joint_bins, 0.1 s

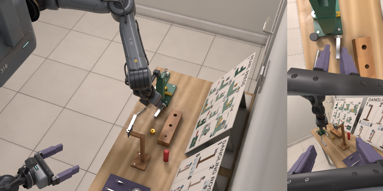R joints -45 73 21 127 -15 26 -125, 410 -244 1058, 49 85 -21, 86 -50 0, 94. L joints 91 15 -120 77 -82 -11 46, 544 231 885, 12 46 -88, 95 -32 -4, 26. Torso joints 447. Base. Camera 887 -755 2114, -25 61 -75, 93 37 0

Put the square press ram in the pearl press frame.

127 127 130 129 127 128 129 255 128 122 123 121 129 134 135 72 127 128 128 128
